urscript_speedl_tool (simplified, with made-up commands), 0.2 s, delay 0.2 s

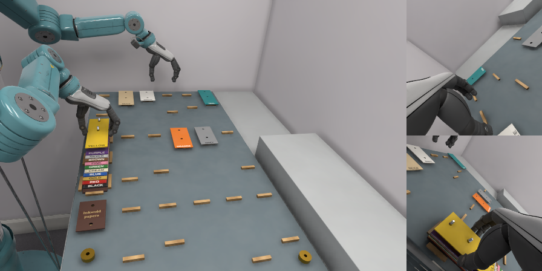R -255 445 699, -1 100 -1, 97 1 26, 52, tips 16 14 125, 22 81 126, 4 80 126. L -112 409 1055, 0 100 0, -97 0 -24, 66, tips 15 -6 124, 21 -87 126, 4 -87 126. Base. Camera 512, 5 52 85, 99 -10 0

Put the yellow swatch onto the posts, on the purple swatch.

right: speedl(in_tool([-0.001, 0.001, 0.031, 0.00, 0.00, 0.00]), a=5)
right: rq_move(156)
right: set_thumb([0.000, 0.000, 0.000])
right: set_index([0.000, 0.000, 0.000])
right: set_middle([0.000, 0.000, 0.000])
left: speedl(in_tool([0.000, 0.000, 0.000, 0.00, 0.00, 0.00]), a=5)
left: rq_move(80)
left: set_thumb([0.000, 0.000, 0.000])
left: set_index([0.000, 0.000, 0.000])
left: set_middle([0.000, 0.000, 0.000])
set_base([0.000, 0.000, 0.00])
